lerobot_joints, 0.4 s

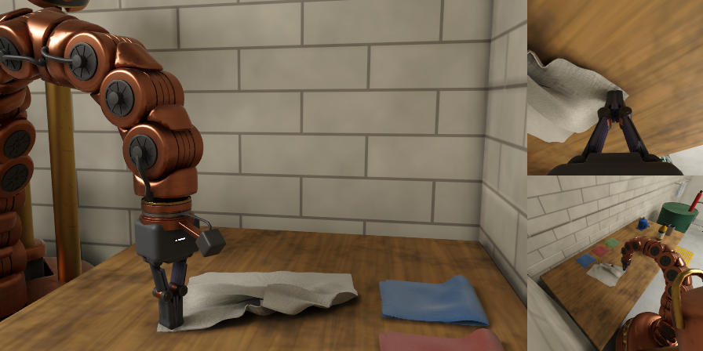R joints -38 8 13 20 -23 25 18, 524 204 16, -1 1 -100, 24 -97 -1, 0. Torso joints 447. Camera 1121 -24 297, -84 52 -15, 53 85 0
{"j1.pos": -37.7, "j2.pos": 8.3, "j3.pos": 12.7, "j4.pos": 19.6, "j5.pos": -23.1, "j6.pos": 25.2, "j7.pos": 18.5, "grip.pos": 0, "t1.pos": 446.9}

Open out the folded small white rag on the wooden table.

{"j1.pos": -34.5, "j2.pos": 7.7, "j3.pos": 15.1, "j4.pos": 19.8, "j5.pos": -28.4, "j6.pos": 25.4, "j7.pos": 16.7, "grip.pos": 0, "t1.pos": 446.4}
